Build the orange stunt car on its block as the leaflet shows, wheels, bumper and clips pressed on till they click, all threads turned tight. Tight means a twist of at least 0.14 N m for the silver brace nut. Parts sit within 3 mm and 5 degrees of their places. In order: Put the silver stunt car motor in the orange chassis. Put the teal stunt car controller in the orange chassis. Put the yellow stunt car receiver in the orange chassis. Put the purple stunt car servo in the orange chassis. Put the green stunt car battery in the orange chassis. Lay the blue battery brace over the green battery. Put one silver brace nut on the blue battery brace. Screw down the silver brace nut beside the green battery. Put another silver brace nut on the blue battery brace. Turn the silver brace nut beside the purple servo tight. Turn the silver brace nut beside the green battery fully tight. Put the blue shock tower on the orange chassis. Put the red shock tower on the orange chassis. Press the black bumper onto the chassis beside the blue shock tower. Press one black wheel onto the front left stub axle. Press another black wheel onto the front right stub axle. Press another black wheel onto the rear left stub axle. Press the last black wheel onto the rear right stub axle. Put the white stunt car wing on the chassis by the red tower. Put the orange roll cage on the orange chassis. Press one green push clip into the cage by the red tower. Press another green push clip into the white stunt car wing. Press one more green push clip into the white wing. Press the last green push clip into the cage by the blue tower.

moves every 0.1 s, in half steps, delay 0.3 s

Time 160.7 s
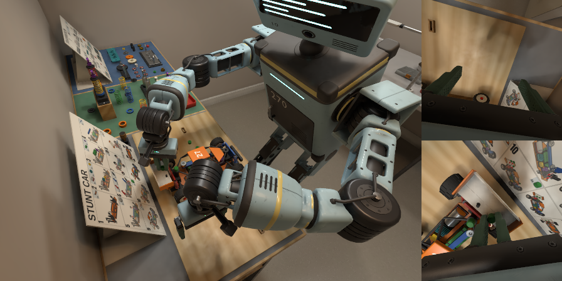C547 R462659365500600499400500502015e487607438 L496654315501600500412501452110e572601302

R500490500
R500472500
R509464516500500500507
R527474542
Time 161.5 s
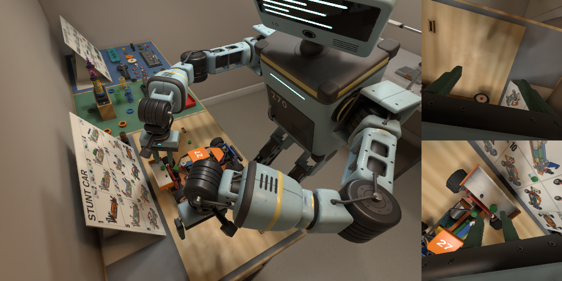C547 R465652369500600499400500502032e484604444 L496654314501600500412501452110e572601302

R522502534
R523516535
R528534544
R535554561
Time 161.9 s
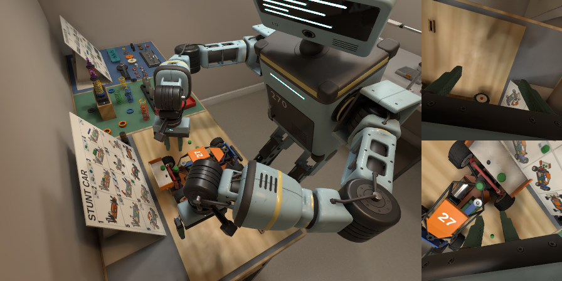C547 R471651381500600499400500502032e478605458 L496654315501600500412501452110e572601302

R545572575
R548580581e495536579
R548578581502502499500
R540564567
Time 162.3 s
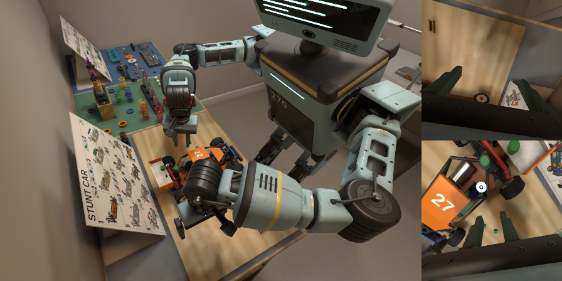C547 R477658392500600499400500502032e475610469 L496654315501600500412501452110e572601302

R530548548
R515526526
hold
hold
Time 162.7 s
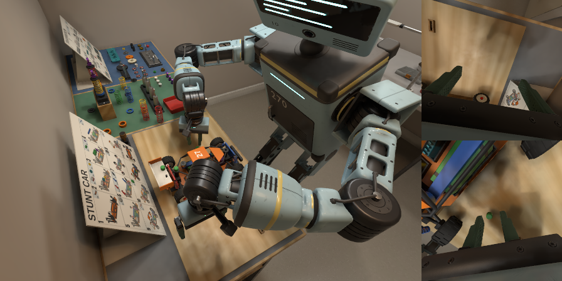C547 R488674408500600500400500503032e475618485 L496654315501600500412501452110e572601302

hold
R500512500
R500526500499500498500
R500532500
